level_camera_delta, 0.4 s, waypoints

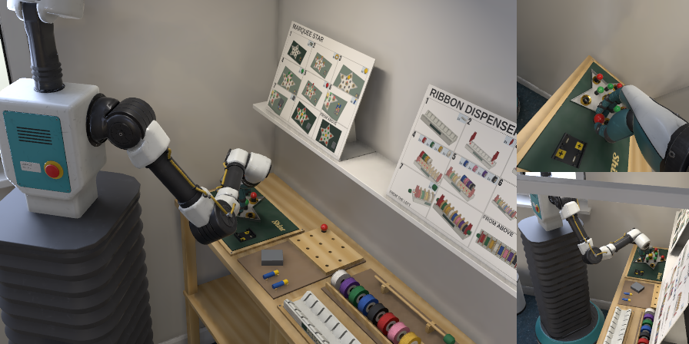R -50 1071 1668, 1 100 0, -48 0 88, 16, tips 14 31 124, 24 61 126, 6 61 126, -10 43 56, -22 42 51. Base. Camera 1160, 1 49 87, 100 -1 0

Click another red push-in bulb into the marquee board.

R446511533499475500486t500506499i499497499m500496498r500500500l501500501 B500500500
